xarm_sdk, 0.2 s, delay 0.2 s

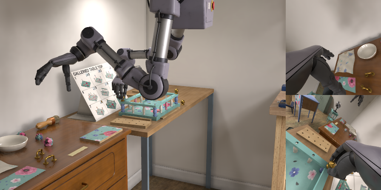R 442 -401 111, 0 0 -100, 12 99 0, 20, tips 15 27 124, 22 62 126, 5 62 126, -11 40 66, -27 38 59. L 466 288 316, 12 34 -93, -88 -40 -26, 96, tips 15 12 123, 26 -105 124, 5 -106 125, -16 -106 122, -40 -102 103. Base. Camera -279 1528 604, 29 -93 -23, -96 -29 -1
right.set_servo_cartesian([442.0, -401.2, 110.8, -180.0, 0.0, 172.8])
right.set_gripper_position(175)
right.move_thumb(14.7, 27.2, 124.2)
right.move_index(21.8, 62.2, 125.6)
right.move_middle(5.0, 61.7, 125.6)
right.move_ring(-11.3, 40.0, 66.1)
right.move_little(-27.1, 37.8, 59.1)
left.set_servo_cartesian([465.5, 288.1, 315.6, -164.6, 14.3, -61.5])
left.set_gripper_position(850)
left.move_thumb(15.0, 12.0, 123.1)
left.move_index(25.9, -105.4, 124.4)
left.move_middle(5.0, -106.2, 125.3)
left.move_ring(-16.1, -106.3, 121.7)
left.move_little(-39.7, -102.0, 103.2)
base.move(0.0, 0.0, 0.0)

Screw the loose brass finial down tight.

right.set_servo_cartesian([442.2, -401.5, 111.0, -179.9, 0.0, 159.8])
right.set_gripper_position(35)
right.move_thumb(15.9, 40.6, 121.4)
right.move_index(20.8, 53.2, 123.6)
right.move_middle(5.0, 57.5, 123.3)
right.move_ring(-11.3, 40.0, 60.9)
right.move_little(-27.1, 37.8, 55.8)
left.set_servo_cartesian([465.5, 287.9, 315.6, -164.6, 14.3, -61.5])
base.move(-0.1, -0.1, 0.0)
